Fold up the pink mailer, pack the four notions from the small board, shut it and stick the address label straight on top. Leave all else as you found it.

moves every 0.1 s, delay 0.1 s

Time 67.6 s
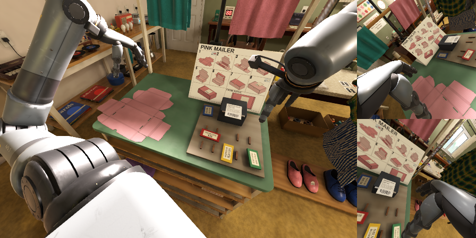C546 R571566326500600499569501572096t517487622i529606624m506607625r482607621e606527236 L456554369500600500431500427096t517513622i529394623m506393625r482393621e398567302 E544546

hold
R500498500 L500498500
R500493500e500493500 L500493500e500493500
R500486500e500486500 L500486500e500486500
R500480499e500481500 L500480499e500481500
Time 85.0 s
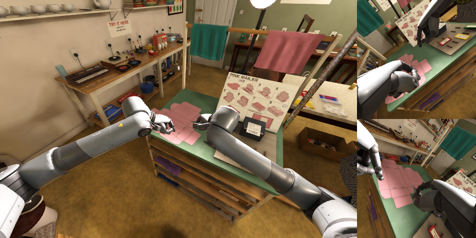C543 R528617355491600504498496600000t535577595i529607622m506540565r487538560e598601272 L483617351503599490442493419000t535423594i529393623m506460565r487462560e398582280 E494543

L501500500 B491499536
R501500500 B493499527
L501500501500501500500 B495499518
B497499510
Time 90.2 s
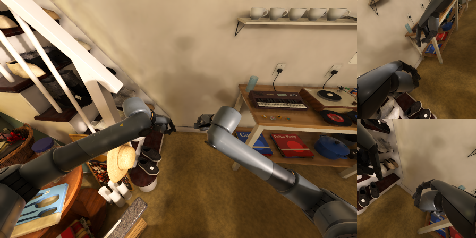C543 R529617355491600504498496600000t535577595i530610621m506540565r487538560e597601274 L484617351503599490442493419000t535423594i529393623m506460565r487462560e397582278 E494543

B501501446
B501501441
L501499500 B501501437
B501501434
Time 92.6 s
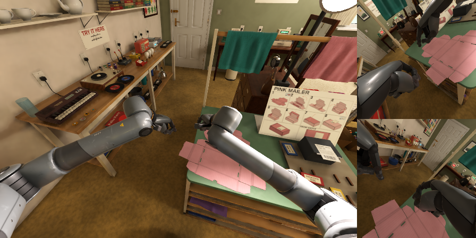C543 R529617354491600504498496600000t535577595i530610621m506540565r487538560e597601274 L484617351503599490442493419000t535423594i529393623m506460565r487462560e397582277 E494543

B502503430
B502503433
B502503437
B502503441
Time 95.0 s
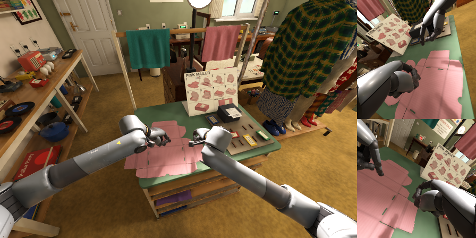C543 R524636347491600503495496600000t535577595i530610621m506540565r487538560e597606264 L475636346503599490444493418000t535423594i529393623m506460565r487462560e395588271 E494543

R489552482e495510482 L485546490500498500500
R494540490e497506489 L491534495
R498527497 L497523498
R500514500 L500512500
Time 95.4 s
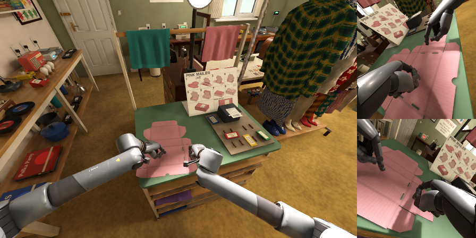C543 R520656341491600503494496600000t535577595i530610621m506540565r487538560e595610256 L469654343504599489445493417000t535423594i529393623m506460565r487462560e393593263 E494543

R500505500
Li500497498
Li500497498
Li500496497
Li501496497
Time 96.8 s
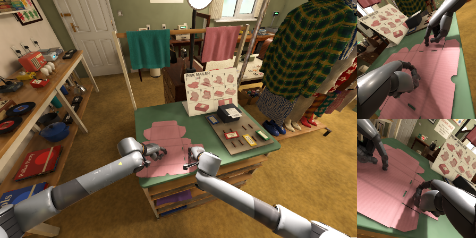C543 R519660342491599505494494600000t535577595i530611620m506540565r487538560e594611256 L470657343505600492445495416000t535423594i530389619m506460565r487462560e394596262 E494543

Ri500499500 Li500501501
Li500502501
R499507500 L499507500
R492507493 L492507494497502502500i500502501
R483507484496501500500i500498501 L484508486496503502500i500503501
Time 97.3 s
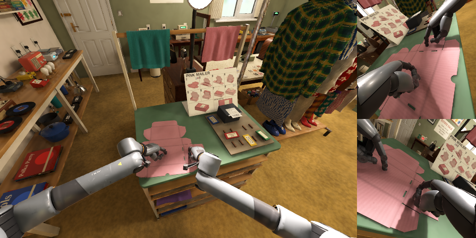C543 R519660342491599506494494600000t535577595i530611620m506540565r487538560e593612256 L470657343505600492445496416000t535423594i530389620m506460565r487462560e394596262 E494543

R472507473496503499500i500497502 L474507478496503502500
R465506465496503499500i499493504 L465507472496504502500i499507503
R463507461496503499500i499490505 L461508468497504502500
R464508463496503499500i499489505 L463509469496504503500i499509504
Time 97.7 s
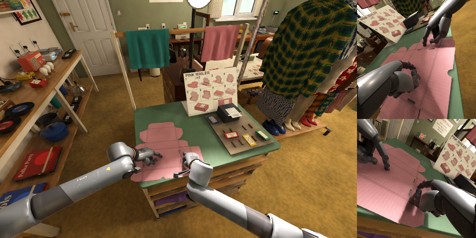C543 R509661332491599505499495600000t535577595i530619617m506540565r487538560e587616251 L460658335504599490441495419000t535423594i530383617m506460565r487462560e386590254 E494543

R470509469495502499500 L470509474496504503500
R477510476495501499500i499488505 L477509481496503503500i499511505
R486509485i499486506 L486509489i499513506
R493509493i498483507 L493509494i498514506
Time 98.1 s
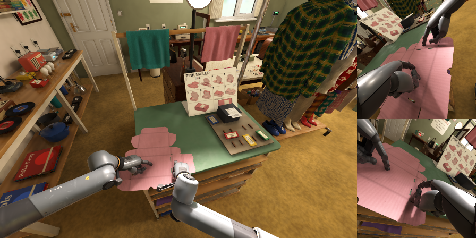C543 R497661320491599505504495600000t535577595i531621615m506540565r487538560e578620247 L448658325504599490437495422000t535423594i531381616m506460565r487462560e378581245 E494543

Ri498481508 Li498515506
Ri498480508 Li498517507
R498506498i498478508 Li498518507
R503494504494495499500i498477508 Li498519507
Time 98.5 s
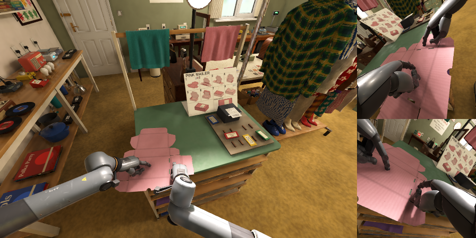C543 R496661319491599506504495600000t535577595i531620616m506540565r487538560e577621246 L447658324504599490437495423000t535423594i530381617m506460565r487462560e377581244 E494543

R508485510493493499500i497476508 Li498521507
R508496509i498481505e509495510 Li498522507
R504510505497498500500i499495501 Li498523507
R501514500i501508498 Li498524507
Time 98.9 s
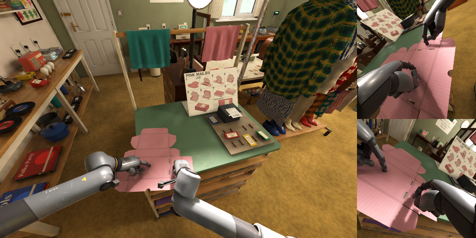C543 R499658321491600500498499600000t535577595i528597624m506540565r487538560e580619249 L448658324504599491437495423000t535423594i530384618m506460565r487462560e378580244 E494543

R501515499i501511498 Li497524507
Ri501511498 Li497525507
Ri501508499 Li497525507
Ri501506498 Li497526507
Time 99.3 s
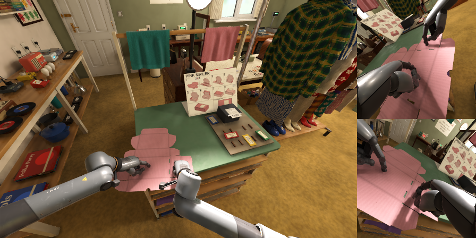C543 R498659322490600503498497600000t535577595i529602623m506540565r487538560e581619250 L448658325504600491437495423000t535423594i530386619m506460565r487462560e378581245 E494543

Ri500504498 Li497527506
Ri501505498 Li497527506
Li497527506
Ri500503499 Li497527506
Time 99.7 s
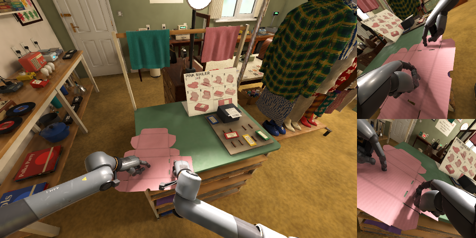C543 R498659322490600502497497600000t535577595i529609621m506540565r487538560e580619249 L448658325504600491437496423000t535423594i530388620m506460565r487462560e378581245 E494543

Ri500502500 Li497527506
L494512496
Ri500501500 Li497527505
hold
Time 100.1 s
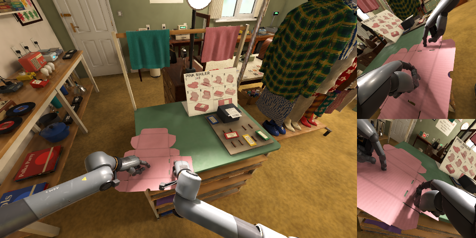C543 R499660322491600502497498600000t535577595i530612620m506540565r487538560e580619249 L448657325505600491437496423000t535423594i529391621m506460565r487462560e378581245 E494543

hold
R498508500497502499500i500501499 L492512494
R494508494497503498500 L489511490493500505500
R491508489497504498500i500499500 L487511488493500506500
R488508488497504499500i500498501 L486511487493499506500i498524504
R490507490498503499500i499493503 L488512488
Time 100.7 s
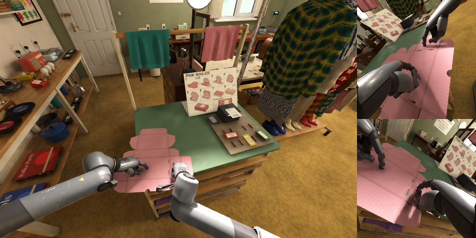C543 R497660319492600503501497600000t535577595i530617617m506540565r487538560e578620247 L446657323503599490436494423000t535423594i529393621m506460565r487462560e376578243 E494543

Ri499491504 L491512491i498522504
R498505497i499489505
Ri499488505
Ri499487506 Li498521504
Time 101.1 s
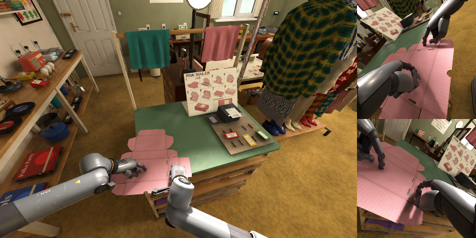C543 R495661317492600504504497600000t535577595i530618617m506540565r487538560e576621246 L445657321503599489437493423000t535423594i529393621m506460565r487462560e376577242 E494543

Ri498485506 L496507498495499505500i498520504
Ri498484506 L500498503495496505500
Ri498485506 L501499505495495505500i498518503
L500510504i499513502
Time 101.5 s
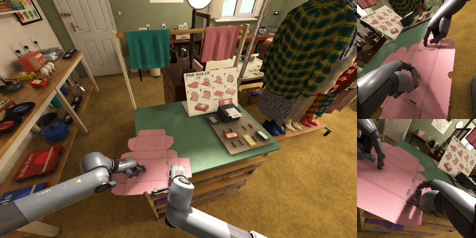C543 R494660317492600504504496600000t535577595i530616618m506540565r487538560e576621246 L445655321501599487439491421000t535423594i528402624m506460565r487462560e376577243 E494543

R500507498 L498516501498499502500i499505501
Ri498485505 Li500500501
Ri498484506 L495516497i500495500
Ri498483506 Li501493500
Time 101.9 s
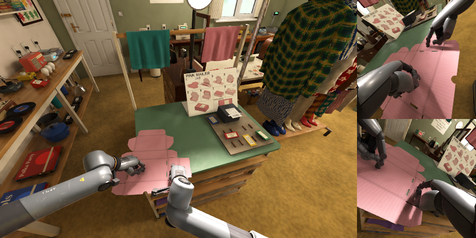C543 R494661317492600504504496600000t535577595i530616618m506540565r487538560e576621247 L446656324502599488441492420000t535423595i527412625m506460565r487462560e377579244 E494543

R500507499i498482506 Li501490499
R500508499i498480506 L496514498i501488499
R500509499496500499500i498479506 L496512498i501486498
R500510499i498480506 L496510499i502484498
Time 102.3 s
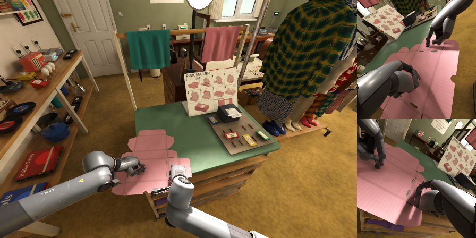C543 R495660317492600504504496600000t535577595i530615619m506540565r487538560e576621247 L446656323502599489441492420000t535423595i527411625m506460565r487462560e377579244 E494543

Ri498479506 Li502483497
R500511498i498478506 L498509501i502482496
L499508502i502480495
Ri498477506 Li502483494
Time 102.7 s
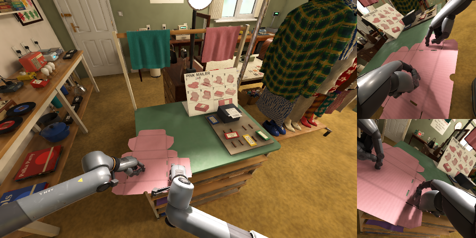C543 R495660318492600505504495600000t535577595i530613619m506540565r487538560e576621247 L446656323501599488441491420000t535423594i528402625m506460565r487462560e377579244 E494543

Ri498477506 L499506501i501489495
Ri498477506 Li501493496
Ri498477506 Li501493496
Ri498476506
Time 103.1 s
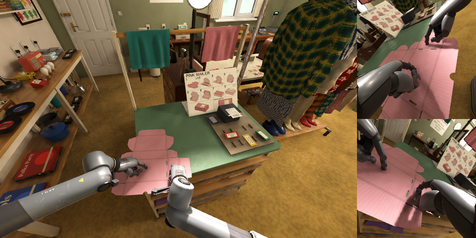C543 R495660317492599506504495600000t535577595i530612620m506540565r487538560e576621246 L445657322500599486441489420000t535423594i530386619m506460565r487462560e377579243 E494543

L500504502i500496498
Ri498476506 L500505501i500500501
L500506501i500502501
L500507501i500502501
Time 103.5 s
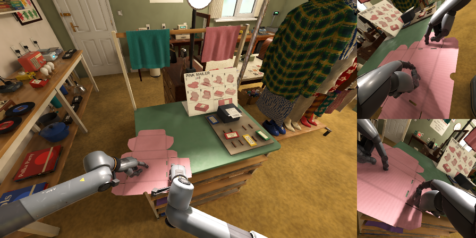C543 R495660317492599506504495600000t535577595i530611620m506540565r487538560e576621246 L445657322500599486441489420000t535423594i530382617m506460565r487462560e377579244 E494543

Ri497475505
Li500504502
Li499505503
Ri497475505 Li499506503
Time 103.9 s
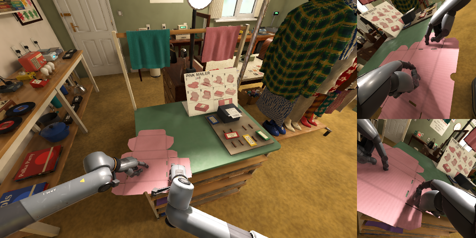C543 R495660318492599506504494600000t535577595i530611620m506540565r487538560e576621246 L446657323501599487441490420000t535423594i530383618m506460565r487462560e377580243 E494543

Ri497475505 Li500504502
R500512495i497474505 L498507499i499505502
R500511492493499499500 L497508498498502502500i499506503
R500511490 L497509498498503501500i499507503
R500511490493499499500 L496509498498503501500i499508503
R501511492493499499500 Li499509504
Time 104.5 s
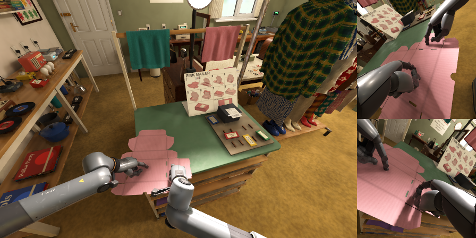C543 R494660317491599505504495600000t535577595i530610620m506540565r487538560e576621245 L445657323502599488439492421000t535423594i530384618m506460565r487462560e377579243 E494543

L498507498497501502500i499510504
Li499511504
Ri497474506 Li499512504
Li499514505
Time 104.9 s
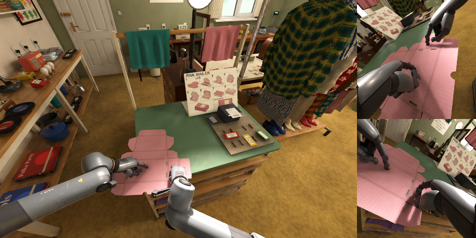C543 R494660316491600504503496600000t535577595i530610620m506540565r487538560e577621245 L445658323503599489438493422000t535423594i530384618m506460565r487462560e377578243 E494543

R500504495 L498500498i499514505
R500490496 L498486498i498515505
R491487492496497498500i498476504 L490481505495497498500i499514504
R472493485502490497500i499490500 L477486515491490489500i500499500
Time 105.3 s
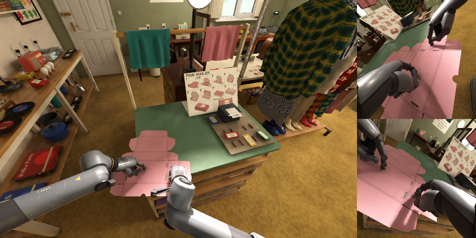C543 R494657314492600501502499600000t535577595i527589626m506540565r487538560e576621244 L445654322502599487438491422000t535423594i529398623m506460565r487462560e376576243 E494543

R459499479507486497500i502516497e486503510 L465495521488485482500i501492498
R454503476509485497500i502519496e484503511 L461498524488484479500i501491497
R457508479508487497500i502518496e482503509 L462498524488484478500
R462516484505490498500i501511497e480502506 L464498523488483478500
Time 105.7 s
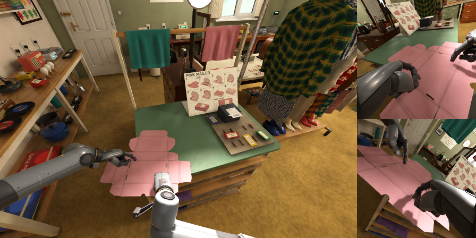C543 R477656305496599511482488598000t535577595i529602623m506540565r487538560e571622248 L431651330532591474453492412000t535423594i529392621m506460565r487462560e375570245 E494543

R473519490503494500500e485502503 L466499522488483479500i500499500
R488516495e494501501 L467501522488484479500
R498512498 L472507525488484479500
R502510499i500498501 L479517532488484479500
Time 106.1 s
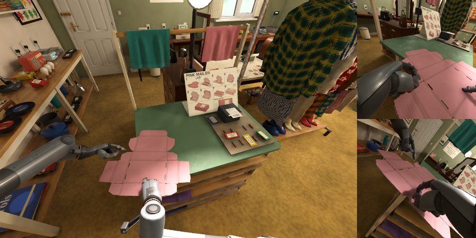C543 R468662302495599516475483595000t535577595i530613620m506540565r487538560e564623250 L418650340565570472472488405000t535423594i530390621m506460565r487462560e378577249 E494543

L487522532489486482500
Ri499494502 L493521527492489486500e531525532
R501507501i499493502 L495518521494491490500e530520529
Ri499492503 L495517519494492491500e534511536
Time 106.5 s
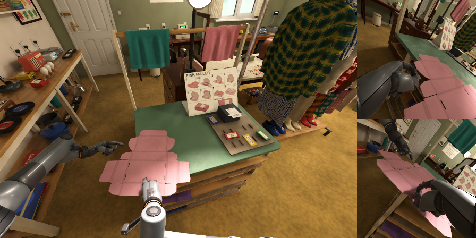C543 R468662302494598517475482595000t535577595i530615619m506540565r487538560e565623250 L414657352586547478486479403000t535423594i530390621m506460565r487462560e390590263 E494543

Ri499493503 L497513514495494493500e530503535
Ri499493503 L501508507497497497500e515499518
Ri499492503
Ri499492503
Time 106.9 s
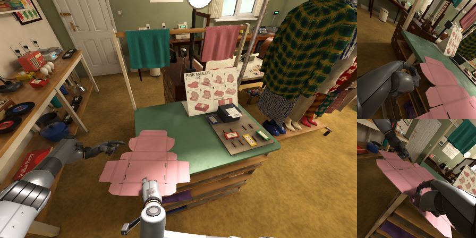C543 R467662302494598517475482595000t535577595i530614619m506540565r487538560e564623250 L414661357591538481490475404000t535423594i530390621m506460565r487462560e401592275 E494543

Ri499491503
hold
Ri499488505 L499501501
Ri499488505 L499502501
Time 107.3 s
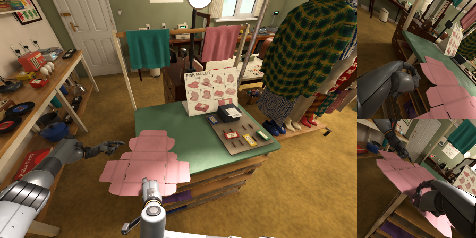C543 R468662302494598517476482595000t535577595i530614618m506540565r487538560e564623250 L414661357590538481491475404000t535423594i530390621m506460565r487462560e401592275 E494543

Ri499487505
L499501502
Ri499487505
Ri499487505
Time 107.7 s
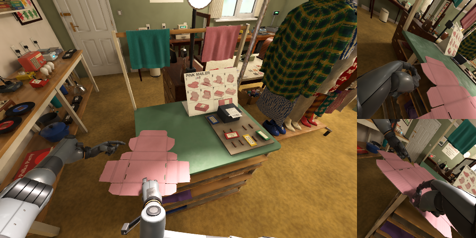C543 R467662302494598518476481595000t535577595i530613619m506540565r487538560e564623250 L413661357590538481491475404000t535423594i530390621m506460565r487462560e402591277 E494543

Ri499486505
R502510499
R502512499
R502513499i499486505
R502514499i498485505
